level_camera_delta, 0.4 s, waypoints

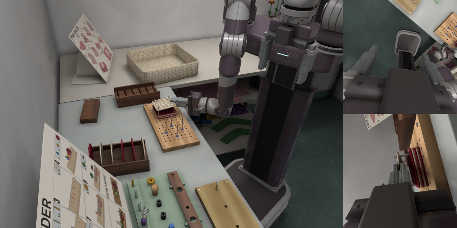R 15 646 1012, -93 9 35, 8 100 -4, 4. L 276 298 612, 0 100 0, -68 0 73, 94. Base. Camera 718, 0 58 82, 100 -1 0

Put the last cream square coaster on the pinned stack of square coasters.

R500508500498500494496 L500500500 B500500500
